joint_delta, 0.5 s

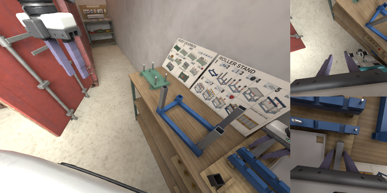R joints 77 76 -92 97 -96 76 -108, 423 -454 27, 1 -2 -100, 77 64 -1, 42. L joints 126 65 -93 104 -67 114 -136, 380 340 339, 0 0 -100, 0 -100 0, 50. Torso joints 398. Base. Head 15 45. Camera 148 22 529, 68 19 -71, 27 -96 0

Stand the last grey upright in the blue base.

R457524458678115468767500 B500500500
